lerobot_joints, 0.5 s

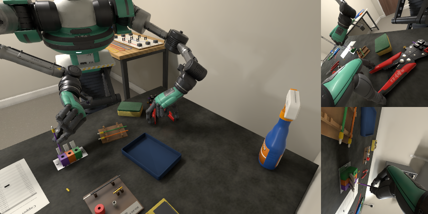R joints 107 31 -125 112 13 -83 52, 578 -151 96, 54 -70 -47, 82 57 8, 0, tips 15 40 124, 16 54 126, 6 44 67, -10 41 60, -21 40 55. L joints 62 45 -56 75 102 -83 -83, 519 206 17, 1 -3 -100, 23 97 -2, 94, tips 15 8 124, 23 -102 125, 6 -101 125, -10 -40 66, -21 -39 59. Torso joints 225. Base. Camera 1059 -67 457, -76 36 -54, 43 90 0
{"right_j1.pos": 106.7, "right_j2.pos": 31.3, "right_j3.pos": -124.7, "right_j4.pos": 112.2, "right_j5.pos": 13.0, "right_j6.pos": -83.0, "right_j7.pos": 51.7, "right_grip.pos": 0, "right_thumb_x.pos": 15.4, "right_thumb_y.pos": 39.6, "right_thumb_z.pos": 124.2, "right_index_x.pos": 16.5, "right_index_y.pos": 54.2, "right_index_z.pos": 126.0, "right_middle_x.pos": 6.3, "right_middle_y.pos": 43.6, "right_middle_z.pos": 67.3, "right_ring_x.pos": -10.1, "right_ring_y.pos": 41.2, "right_ring_z.pos": 60.0, "right_little_x.pos": -21.3, "right_little_y.pos": 40.0, "right_little_z.pos": 54.5, "left_j1.pos": 62.2, "left_j2.pos": 45.1, "left_j3.pos": -55.8, "left_j4.pos": 75.2, "left_j5.pos": 102.4, "left_j6.pos": -83.3, "left_j7.pos": -83.3, "left_grip.pos": 98, "left_thumb_x.pos": 15.2, "left_thumb_y.pos": 7.9, "left_thumb_z.pos": 124.1, "left_index_x.pos": 23.2, "left_index_y.pos": -101.5, "left_index_z.pos": 125.1, "left_middle_x.pos": 6.1, "left_middle_y.pos": -101.4, "left_middle_z.pos": 125.3, "left_ring_x.pos": -9.6, "left_ring_y.pos": -40.0, "left_ring_z.pos": 65.7, "left_little_x.pos": -20.9, "left_little_y.pos": -39.1, "left_little_z.pos": 59.4, "t1.pos": 225.2, "forward.pos": 0.0, "left.pos": 0.0, "turn_left.pos": 0.0}

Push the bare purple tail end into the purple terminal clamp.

{"right_j1.pos": 104.1, "right_j2.pos": 30.5, "right_j3.pos": -125.5, "right_j4.pos": 110.4, "right_j5.pos": 10.2, "right_j6.pos": -83.1, "right_j7.pos": 53.6, "right_grip.pos": 1, "right_thumb_x.pos": 16.2, "right_thumb_y.pos": 45.2, "right_thumb_z.pos": 122.7, "right_index_x.pos": 17.3, "right_index_y.pos": 48.7, "right_index_z.pos": 124.3, "right_middle_x.pos": 6.3, "right_middle_y.pos": 43.6, "right_middle_z.pos": 67.4, "right_ring_x.pos": -10.3, "right_ring_y.pos": 41.5, "right_ring_z.pos": 59.3, "right_little_x.pos": -20.9, "right_little_y.pos": 40.0, "right_little_z.pos": 54.6, "left_j1.pos": 62.2, "left_j2.pos": 45.1, "left_j3.pos": -55.8, "left_j4.pos": 75.2, "left_j5.pos": 102.4, "left_j6.pos": -83.3, "left_j7.pos": -83.3, "left_grip.pos": 98, "left_thumb_x.pos": 15.1, "left_thumb_y.pos": 7.6, "left_thumb_z.pos": 124.2, "left_index_x.pos": 23.3, "left_index_y.pos": -101.6, "left_index_z.pos": 125.1, "left_middle_x.pos": 6.2, "left_middle_y.pos": -101.8, "left_middle_z.pos": 125.3, "left_ring_x.pos": -9.7, "left_ring_y.pos": -40.0, "left_ring_z.pos": 65.7, "left_little_x.pos": -21.5, "left_little_y.pos": -39.2, "left_little_z.pos": 59.0, "t1.pos": 225.2, "forward.pos": 0.1, "left.pos": -0.1, "turn_left.pos": 0.0}
